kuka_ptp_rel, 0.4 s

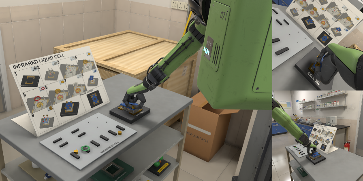R joints -47 62 63 7 85, 181 -647 46, 0 0 -100, 87 -50 0, 2, tips 16 34 107, 21 58 108, 7 44 69, -10 42 62. Torso joints 903. Base. Camera 320 457 658, -12 -90 -42, -99 10 7

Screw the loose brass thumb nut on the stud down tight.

PTP_REL {A1 0.04, A2 -0.02, A3 -0.05, A4 0.03, A5 -0.03}
GRIP(6.1)
SET_thumb({thumb_x -0.2, thumb_y -8.5, thumb_z 1.8})
SET_index({index_x -3.0, index_y 11.1, index_z 3.2})
